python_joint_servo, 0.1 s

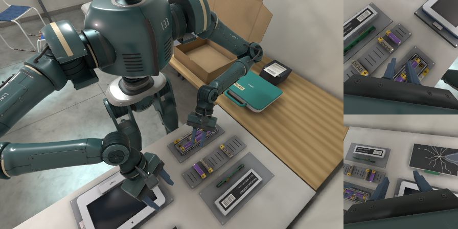R joints 86 62 -100 128 -127 57 53, 455 -180 180, 52 23 -82, 42 -91 1, 66. L joints 48 47 -86 129 -150 60 30, 351 60 68, 37 -42 -83, -83 -55 -10, 27. Torso joints 442. Base. Camera 564 -229 722, -48 35 -80, 58 82 1
right.servo_j([1.504, 1.079, -1.745, 2.234, -2.225, 0.993, 0.921])
right.gripper.move(0.066)
left.servo_j([0.836, 0.815, -1.496, 2.258, -2.617, 1.051, 0.523])
left.gripper.move(0.027)
torso.move(0.442)
base.move(0.000, 0.000, 0.000)

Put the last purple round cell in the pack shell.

left.servo_j([0.778, 0.695, -1.425, 2.202, -2.711, 1.203, 0.756])
